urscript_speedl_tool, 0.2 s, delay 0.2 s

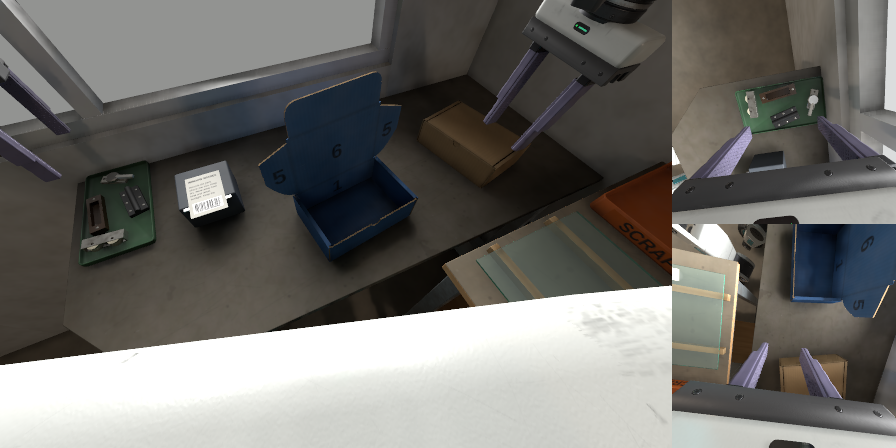R 296 285 365, -10 99 3, -43 -7 90, 59. L -526 327 362, 0 100 0, -39 0 92, 122. Base. Head -7 59. Camera 1261, 0 85 52, 100 0 0

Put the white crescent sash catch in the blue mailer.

speedl(in_tool([-0.010, -0.008, -0.001, -0.01, 0.00, 0.05]), a=5) # right
rq_move(137) # right
speedl(in_tool([0.098, -0.044, 0.001, 0.00, 0.00, -0.16]), a=5) # left
rq_move(11) # left
set_base([0.000, 0.000, -0.17])
set_head([0.00, 0.00])
